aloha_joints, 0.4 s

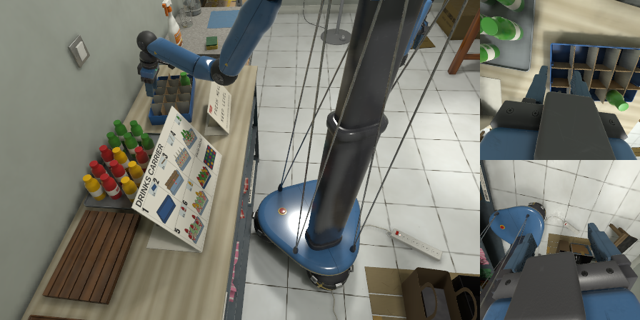R joints 49 4 110 0 -114 -49, 321 -495 974, 0 0 -100, 0 -100 0, 94. L joints 50 23 84 -4 -95 19, 412 634 981, 8 20 -98, 94 -34 0, 44. Torso joints 798. Base. Camera -736 491 1761, 64 -11 -76, -25 -96 -7
[0.871, 0.397, 1.470, -0.072, -1.661, 0.334, 0.46, 0.859, 0.073, 1.915, -0.001, -1.989, -0.860, 1.00, 0.798, 0.000, 0.000, 0.000]

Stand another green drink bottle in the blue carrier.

[1.072, 0.440, 1.350, -0.030, -1.588, 0.143, 0.46, 0.859, 0.073, 1.915, -0.002, -1.989, -0.860, 1.00, 0.798, 0.000, 0.000, 0.000]
